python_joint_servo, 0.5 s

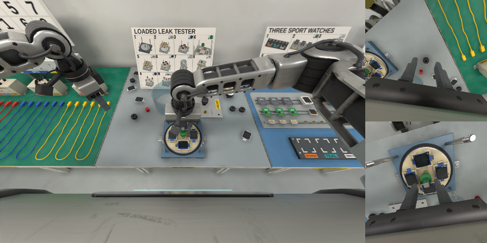R joints 81 16 -100 107 -103 81 -87, 343 -2 111, 0 0 -100, 0 100 0, 39. L joints 78 66 -81 113 -95 90 1, 400 290 187, 0 -1 -100, 71 70 -1, 40. Torso joints 469. Base. Head 0 58. Camera 109 0 528, 53 0 -85, 0 -100 0
right.servo_j([1.407, 0.276, -1.752, 1.862, -1.790, 1.406, -1.521])
right.gripper.move(0.039)
left.servo_j([1.367, 1.150, -1.418, 1.967, -1.655, 1.569, 0.021])
left.gripper.move(0.040)
torso.move(0.469)
base.move(0.000, 0.000, 0.000)
head.move(0.000, 1.011)

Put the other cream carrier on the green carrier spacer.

right.servo_j([1.440, 0.281, -1.723, 1.882, -1.747, 1.438, -1.517])
